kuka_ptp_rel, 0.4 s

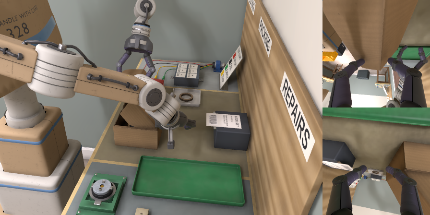R joints 77 5 -113 42 -26 31 -38, 530 -10 889, 11 67 -74, -99 1 -14, 46, tips 0 -32 146, 0 31 147. L joints 87 30 -89 100 -61 11 -16, 376 65 1002, -8 -53 -85, 100 -1 -9, 56, tips 0 36 146, 0 -36 147. Torso joints 568. Base. Camera 585 -768 1463, -11 83 -55, 99 14 1

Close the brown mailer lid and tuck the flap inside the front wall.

R: PTP_REL {A1 -0.62, A2 -0.13, A3 0.58, A4 1.76, A5 0.16, A6 -2.23, A7 0.28}
R: GRIP(46.0)
L: PTP_REL {A1 -0.78, A2 0.22, A3 -0.22, A4 0.60, A5 0.46, A6 -0.86, A7 -0.06}
L: GRIP(54.9)
